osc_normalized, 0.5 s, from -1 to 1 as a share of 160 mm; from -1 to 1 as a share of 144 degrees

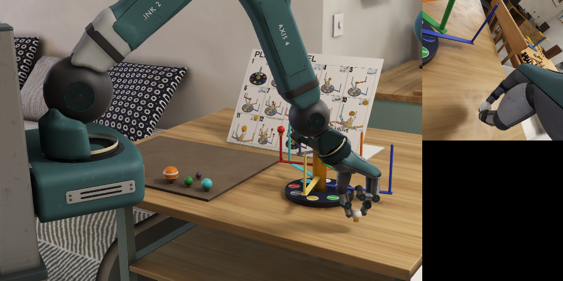R 578 -90 871, 0 0 -100, 98 -20 0, 6, tips 15 30 124, 16 59 125, 6 44 69. Base. Camera -169 -1032 1372, 40 87 -29, 91 -42 -3

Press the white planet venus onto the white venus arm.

[0.166, 0.401, 0.521, 0.000, 0.002, 0.050, 1.00, 0.000, 0.000, 0.000, 0.000, 0.000, 0.000, 0.001, 0.002, -0.025, 0.000, 0.000, 0.000]
